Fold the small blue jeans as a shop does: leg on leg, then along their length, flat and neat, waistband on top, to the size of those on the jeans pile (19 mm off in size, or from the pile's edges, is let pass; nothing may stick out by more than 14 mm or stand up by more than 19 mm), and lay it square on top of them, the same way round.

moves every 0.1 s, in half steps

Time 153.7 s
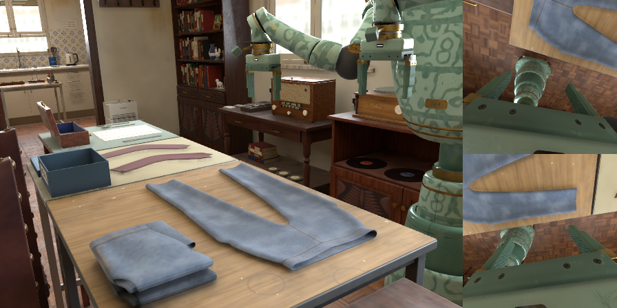C516 R522543563499600500442500582110e579517529 L588536495499600500442500582110e628475434

hold
B501497500
B504489499
R498500502 B509478497
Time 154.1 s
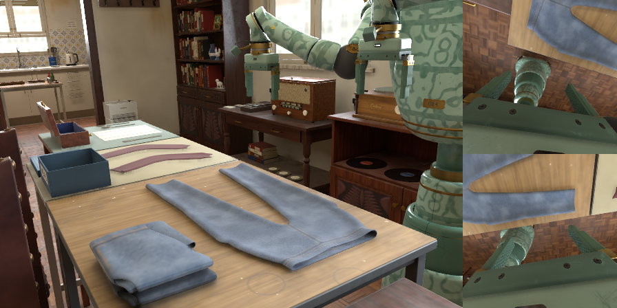C516 R520543565499600500442499582110e577517530 L586536497499600500442500582110e626475436

B513467495
B516458494
B519451494
L502498502 B521445493
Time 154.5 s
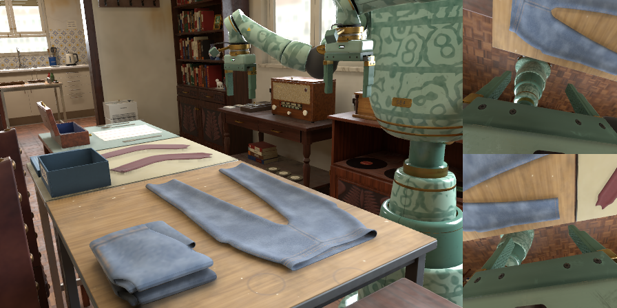C516 R502543579499600500444499583110e561517542 L567536510499600500444500583110e609475447

B522442492
B523441492
B523440492
B522443493
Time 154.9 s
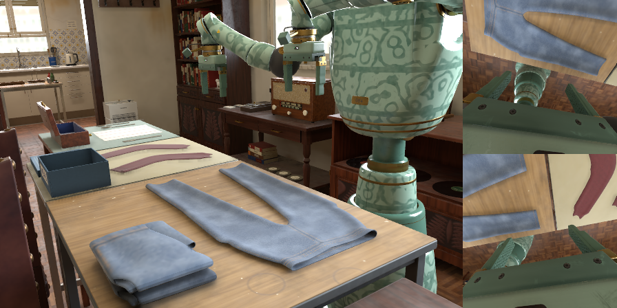C516 R479543599499600500446500584110e538517560 L542536529499600500446500584110e583475464

B520449493
R504498498 B517456494
B513464495
B510474497
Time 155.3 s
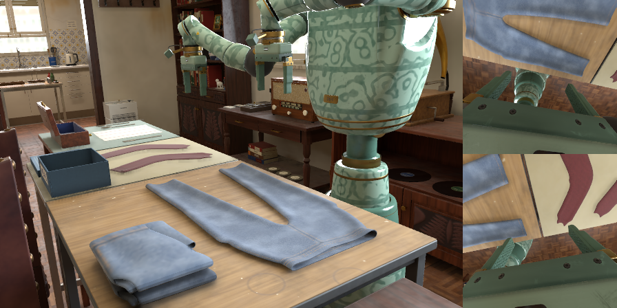C516 R464544613500600500447500585110e520517575 L526536542500600499447500585110e564475477

B506485498
hold
hold
hold
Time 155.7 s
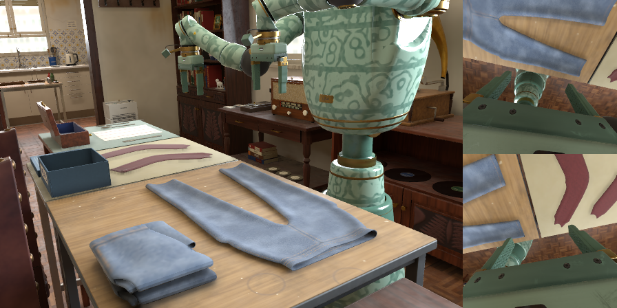C516 R463543615499600500448500585110e517517577 L524536543499600500447500585110e560475480

hold
hold
R493500489500492500500 L496502481498500502500
R491498477500486500500e501488490 L493502457498500504500
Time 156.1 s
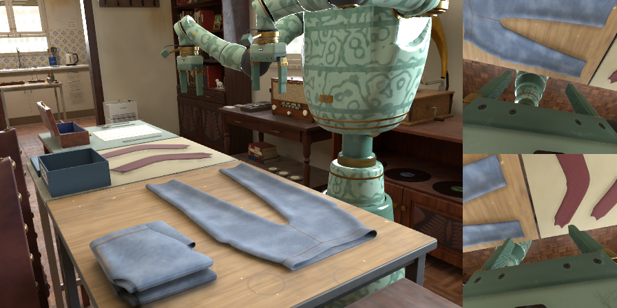C516 R461544613500600500444500583110e517517577 L523536540498600499447500585110e561475479

R485498470500482500500e501486488 L490504443498500504500
R480500466500478500500 L487504436497500506500
R478502463500474500500 L485504432495500506500
R478500461500472500500 L484506424493500507500
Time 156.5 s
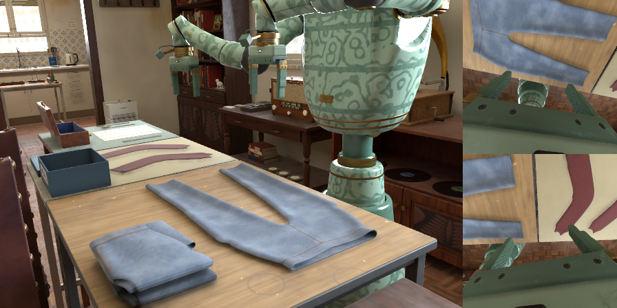C516 R457544606500600500431500572110e517515575 L520537526495600496447500585110e568477471

R477500457498472500500 L485506418495500508500
R475500455498470500500 L483506416495500508500
R473500455500470502500 L481506413493500507500
R473500455500470502500 L481506413493500507500
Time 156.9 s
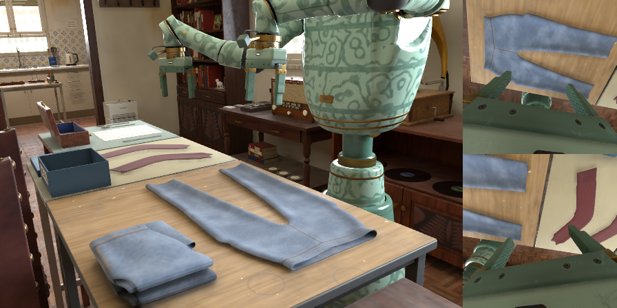C516 R451544595500600500416500554110e516514576 L516539507489599492448501585110e576479464

R475502455498470500500 L481506413495500508500e539524474
R475500455498470500500 L483506416495500508500
R475500455500470500500 L483506416493500507500
R476500459500472502500 L482506424493500507500
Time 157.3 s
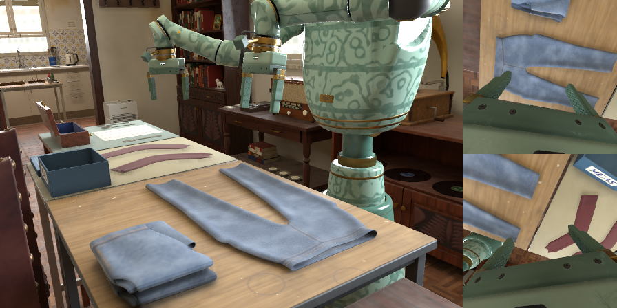C516 R445544585501600501406500534110e514513577 L512540488484598489448501585110e584483459

R478500463498474502500 L484506428495500508500
R480500466498476500500 L487502434495500508500
R483500470500480500500 L490502445495500506500
R487500476498484502500 L491502455496500504500
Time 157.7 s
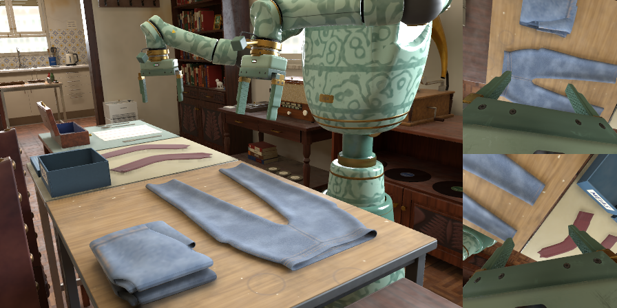C516 R441544578501600500401501517110e510511579 L509541474480597486448502585110e589486457

R491498487 L493500473498500504500
R498498498500498500500
R502498502500500500500
hold
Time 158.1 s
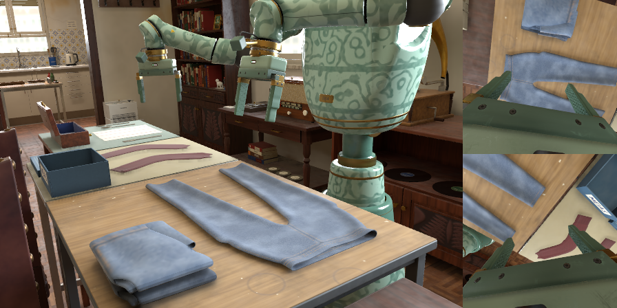C516 R440544577500600500401500515110e510510579 L508541472479597485448502585110e589486456

R500500500
R500500500
hold
L502498502
hold
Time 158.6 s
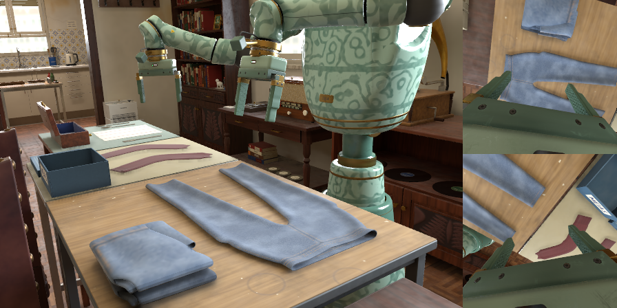C516 R440544577500600500401500515110e510510579 L508541472479597485448502585110e589486456

hold
hold
R502502500 L502502500
R500510500e501510494 L502512500e498512498
R500524500e499522492 L500524500e496526496
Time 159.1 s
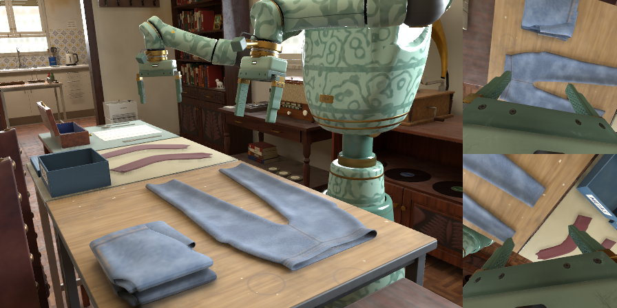C516 R440545577500600500401500515110e510511579 L509543472479597485448502585110e589487456

R500536500e499534490 L500534500e496538496
R500544500e499542490 L500542500e496544496
R500552500e499548492 L500552502500500498500e494548495
R502548500e499546492 L500548502e495546493
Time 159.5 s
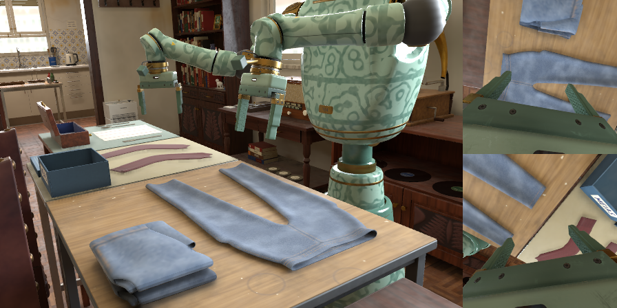C516 R440556577500600500401500515110e510520577 L508552472479597485448502585110e589497455

R500540500e499542490 L500540500e497540492
R500536500e497540490 L502538500e499540492
R502536502e497540490 L502538502e497540492
R502534500e497538488 L500534500e497536492
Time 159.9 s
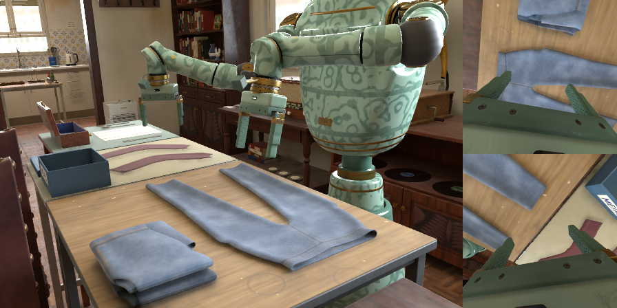C516 R440564577500600500401500515110e510530575 L508562472480597485448502585110e588506453

R500538500e497540488 L500536500e497538492
R500536500e495540487 L502536500e497540490
R500540500e497544488 L502540500e497542490
R502542500e497544488 L500542502e495544489
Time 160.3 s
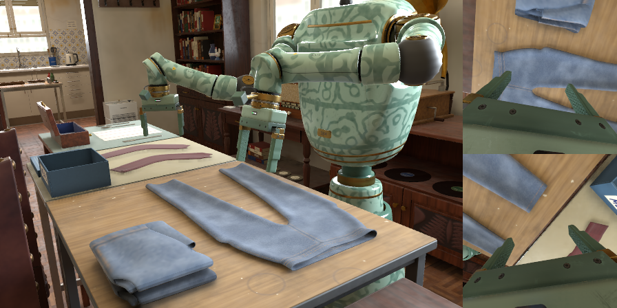C516 R440573577500600500401500515110e509539572 L508570472480597485447502585110e587515451

R502540500e497542488 L500540502e495542491
R500534502e495538487 L500536500e497538490
R502536502e495540487 L502536500e495538489
R502534500e496540485 L502534500e495536489
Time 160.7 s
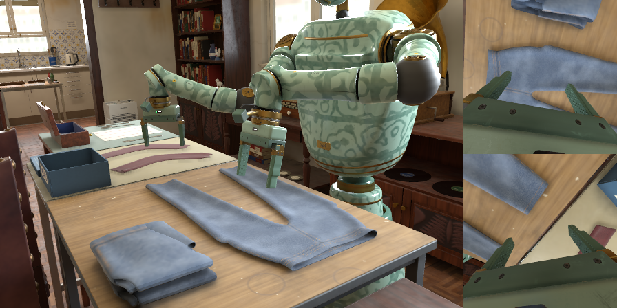C516 R440582577500600500401500515110e509548569 L508579472479597485448502585110e586524449

R502536500e495544487 L502536502e495538489
R500534500e493546491 L502534502e495538489
R500524502e493540489 L500524502e495532487
R502512500e495524489 L500510500500500502500e497518492
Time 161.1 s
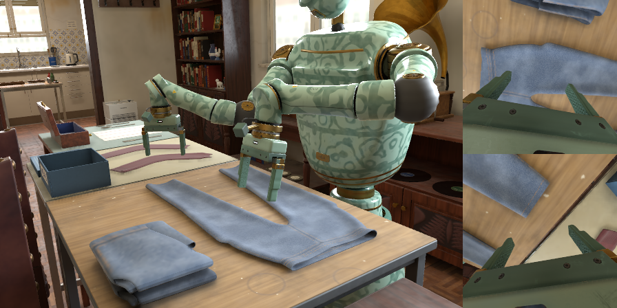C516 R440589577500600500401500515110e508558567 L508586472479597485447502585110e585532447

R502500500e498508496
hold
R502500502
hold
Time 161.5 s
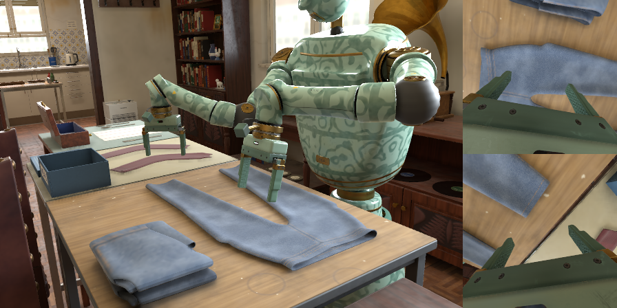C516 R440589577500600500401500515110e507559566 L508586472479597485448502585110e585532446

hold
hold
R496498504502496502500
R487492509505490507500
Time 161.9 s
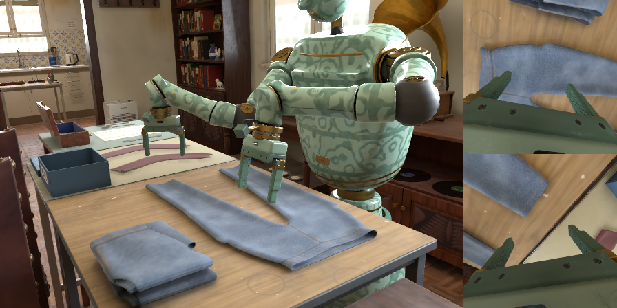C516 R439589577499600501401499513110e507559566 L508586472479597485448502585110e585532446

R474486515511482509500
R461478522517474514500e487498509
R449470524522466519500e485498510
R439462527530460523500e482500516
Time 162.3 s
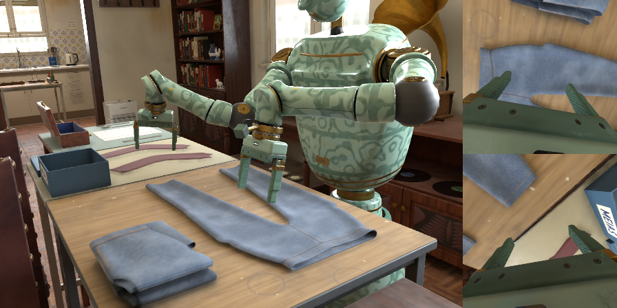C516 R430583582486598514401487489110e504559568 L508586472479597485448502585110e585532446

R426452530535454526500e480502520
R414442529541450529500e475502523
R403430523547444531500e475502525
R394416514552440536500
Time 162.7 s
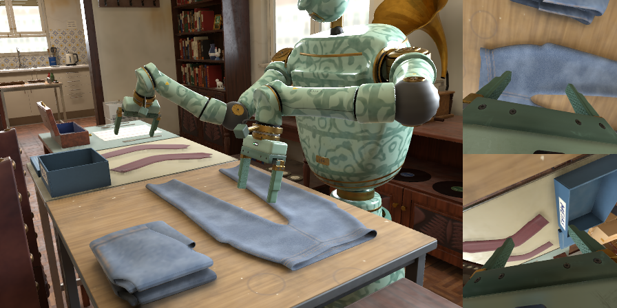C516 R410569587456584533418478446110e499558573 L508586472479597485448502585110e585532446

R391404502560438537500
R393398486564436537500
R397394466568434540500e474502537
R405394449572434540500e473504543
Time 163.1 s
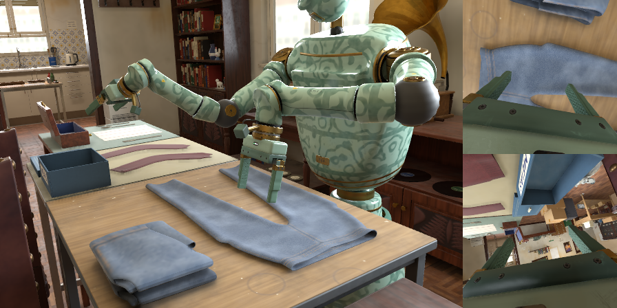C516 R387547582420548536458498409110e492557580 L508586472479597485448502585110e585532446

R415402434574436540500e473504543
R428416420574438540500e473502543
R442434409576440539500e475502545
R458454407574442536500e477500548
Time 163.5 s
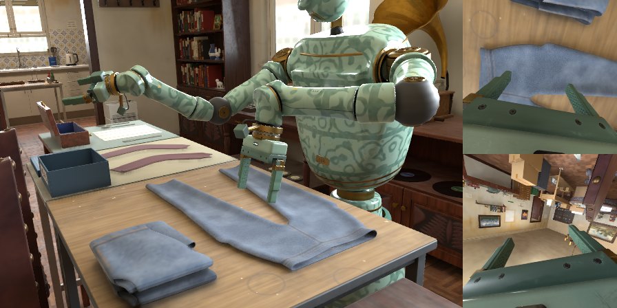C516 R372531564401507511493546411110e486556589 L508586472479597485448502585110e585532446

R470476406570444536500e478500550
R483496414565448533500e481500548
R492516425561450531500e481500548
R499530439555454528500
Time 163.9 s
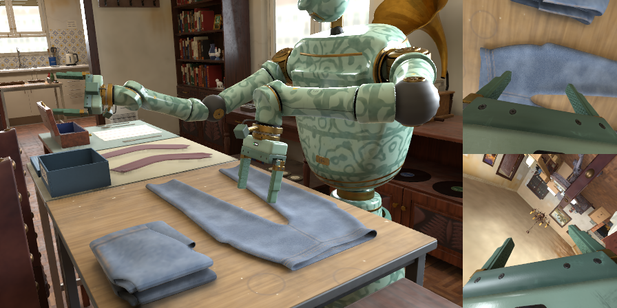C516 R369531547405487473505582443110e481556599 L508586472479597485448502585110e585532446

R505540456549460526500
R511546469546462523500
R512550481540466521500
R513548495534472518500
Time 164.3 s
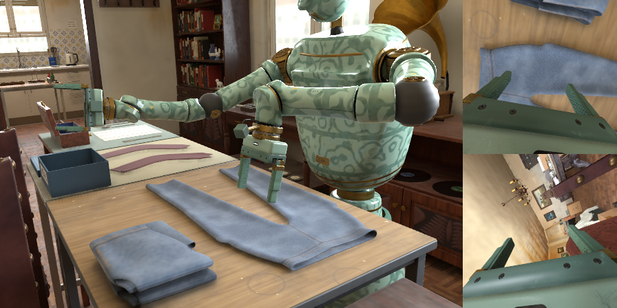C516 R371541541418485445500596474110e479555608 L508586472479597485448502585110e585532446

R514544502528476515500
R513538506523480513500e493492527
R511530509517482510500e493490525
R507520511513488508500e494494517
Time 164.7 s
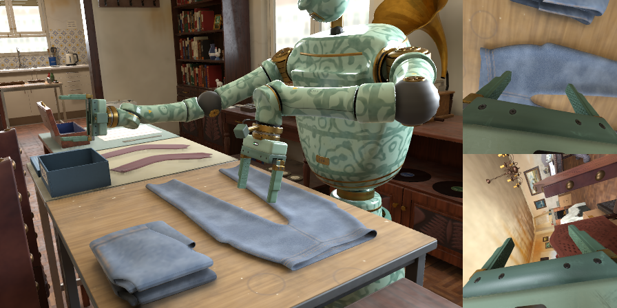C516 R373549542427488432494599489110e477554613 L508586472479597485448502585110e585532446

R505516507509492505500e497498510
R504508504506496503500 L502498500
R504502500502498500500
R502498500
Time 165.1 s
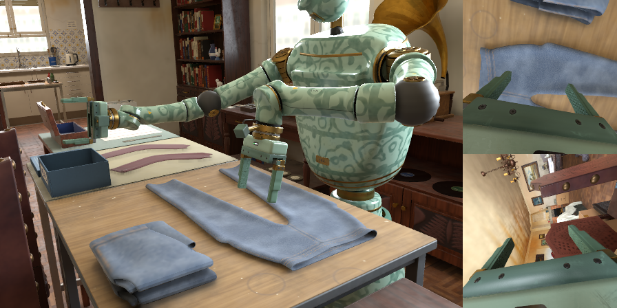C516 R374551543430489430492599492110e477554615 L509586472479597485448502585110e585532446

hold
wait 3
R502498500
R504496500
hold
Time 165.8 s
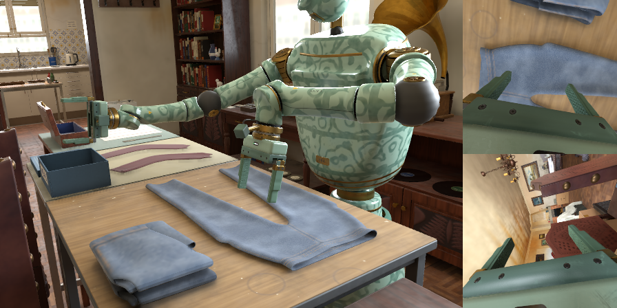C516 R374551543430489430492599492110e477554616 L509586472479597485448502585110e585532446

hold
hold
R502498498502498502500
R514488485505492509500
R532476463512482519500
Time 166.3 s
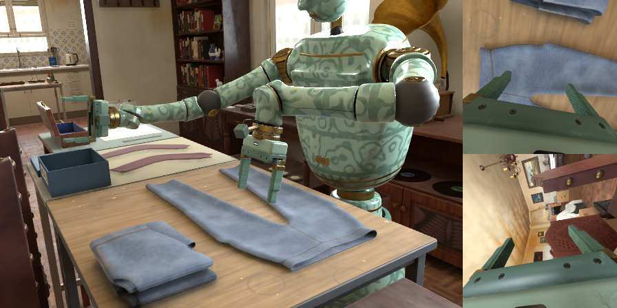C516 R376549540433488426488599495110e477553616 L508586472479597485448502585110e585532446

R555466442521472530500
R581464424530460542500
R608470413539450551500
R632490414548440558500
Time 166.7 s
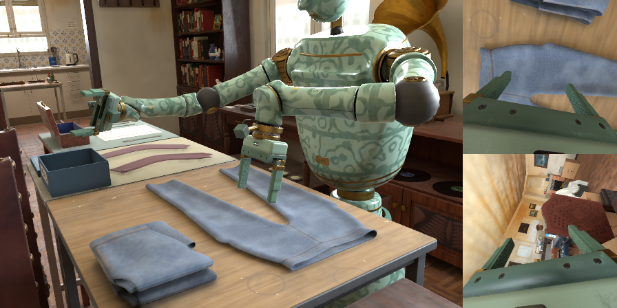C516 R396543523464492407454588510110e476551616 L508586472479597485448502585110e585532446

R652516422555432563500
R657550445563428565500
R654580477569424568500
R640602512575420567500
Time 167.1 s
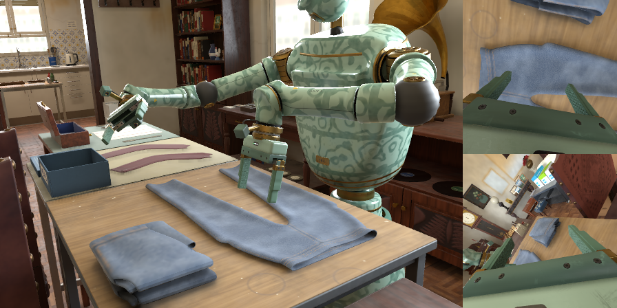C516 R429557515511533406413549507110e474546617 L509586472479597485448502585110e585532446

R611614549579424565500
R577612581580428561500
R545600604578434555500
R515580614575442551500e496478502
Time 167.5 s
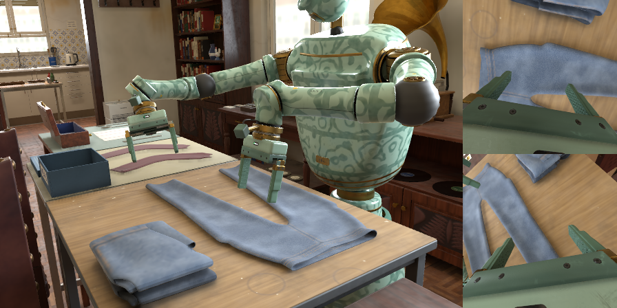C516 R442580533521585452404510475110e472539619 L509586472479597485448502585110e585532446

R496556610568450544500e498484502
R483534599558460537500e498482502
R479518582549468532500e498484502
R481506560536478522500
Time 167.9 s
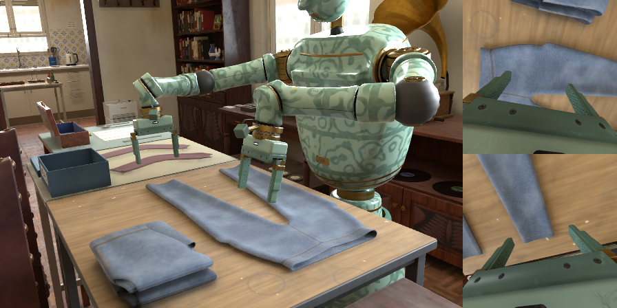C516 R439586552504600493413500451110e472536620 L509586472479597485448502585110e585532446

R488502537523488513500
R494500515
hold
hold
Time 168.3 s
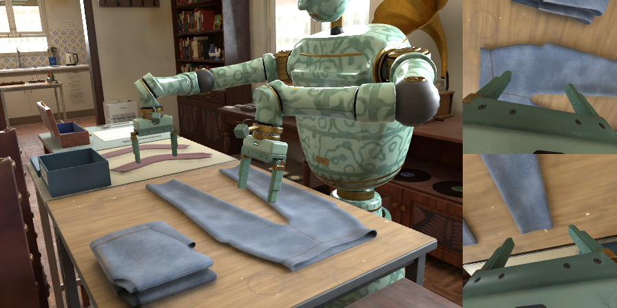C516 R437587555500600500415500448110e471534620 L509586472479597485448502585110e585532446

R500502500 L500502496500508498500
R500504500500500500494 L503504492500516498494
R500506500 L503506488500520496500
R500506500500500500496 L504506486500522496494
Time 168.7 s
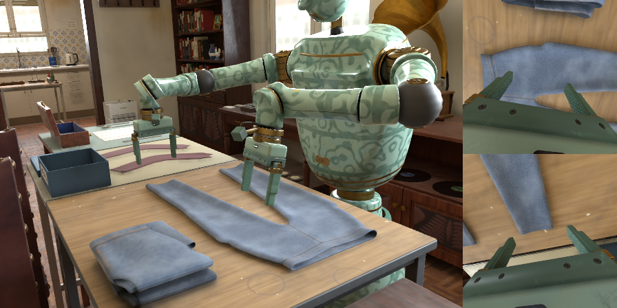C516 R437588555500600500415500448100e472535620 L509588470480597488458503591099e586533446

R500508500 L504508484500524496500
R500508498502498498496 L504508484500526496496
R498508498 L504508482501528494500
R498510498500500500495 L504510482501530494495
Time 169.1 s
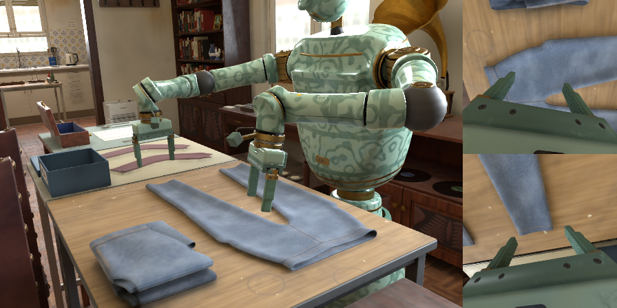C516 R437590555501600501415502447091e472536618 L510590466482598493478503598090e588535445

R498510498 L504510482501532494500
R498510500500500498495 L506510481501532494495
R498510500502500498500 L506510479501534494500
R500512498502500498495 L507512477501536494495
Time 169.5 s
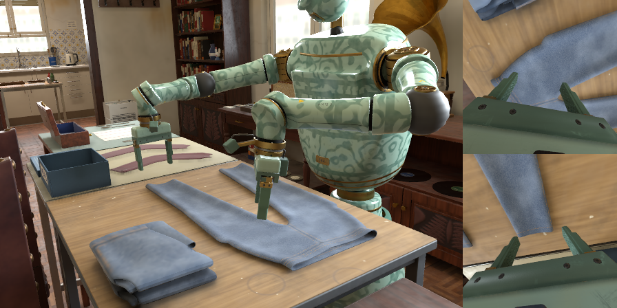C516 R436592555502600502415503448081e472537617 L510592462485599498504503600080e590537445

R500512498 L507512477501536494500
R498512498500500500495 L504512478501536494495
R498510498500500500500 L504510478499536494500
R498512498500500498495 L506512479499536494495
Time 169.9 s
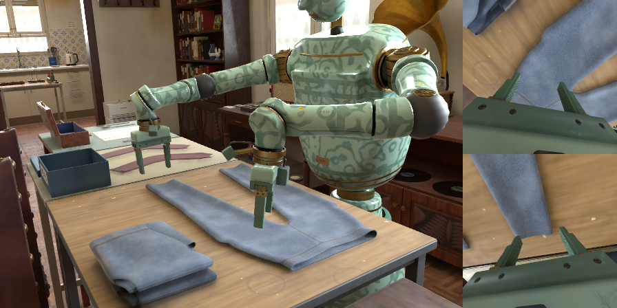C516 R436595554503600502415504447071e472538615 L512595457490600501531502595070e590539446

R498512500 L507512477501536494500
R498510498502500500495 L507510477501534494495
R498510498502500500500 L506510479501534494500
R498510498500500498496 L506510479501534494496
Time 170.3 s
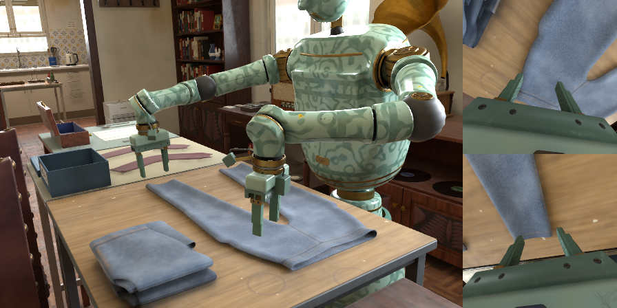C516 R435598553504600503415505447062e473540613 L513598452496600504555499583061e589540446

R498510500500500498500 L506510479499532494500
R498510500500500500496 L506510481499530494496
R498510498502500500500 L506508481501528494500
R500508498502500500496 L504508482500528496497
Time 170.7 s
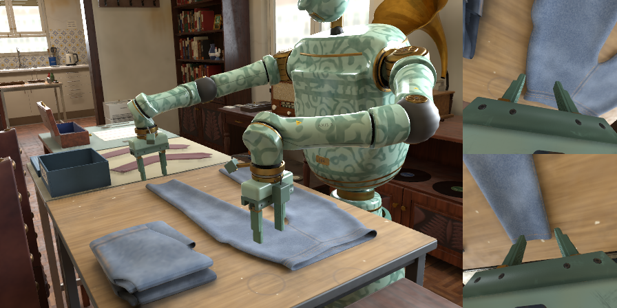C516 R434601553505600504415506447054e473541611 L514600447502600505573496568054e586541447

R500506500500500500500 L504508482500526496500
R500506500 L504506484498522496497
R498506500500500498500 L505506489498520496500
R500506498 L505506489500518498500
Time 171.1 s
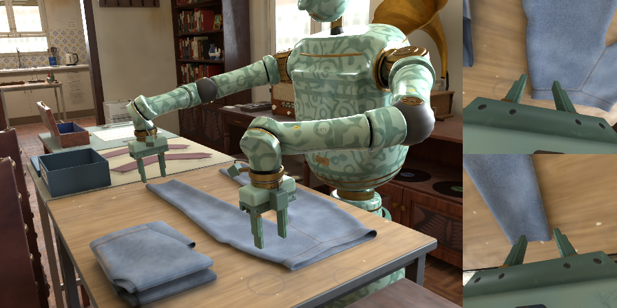C516 R434602553506600504415507447054e474542609 L515602444505600504584493555052e585542448

L503502492500510498500
R500500502500500500497
R500498502500500500497
hold
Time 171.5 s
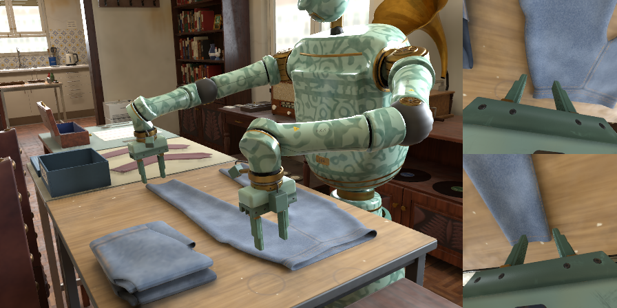C516 R434602553506600504415507447051e474542609 L515602443506600504585493552052e584543449

hold
hold
R500504502 L500504502
R500510502 L500510500
R502514500 L500512500
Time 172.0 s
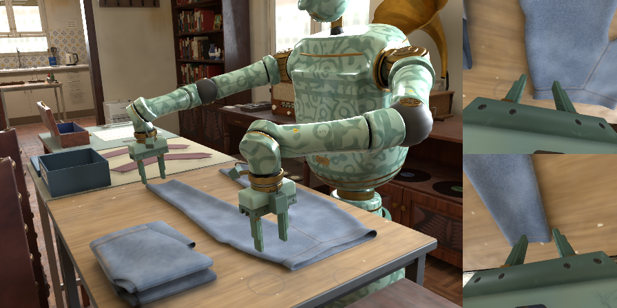C516 R434604553506600504415507448051e474542609 L515604443506600504585493552052e584543449

R500516500 L500514500
R500516500 L500516500
R500518500 L500516500
R502518500 L500516500
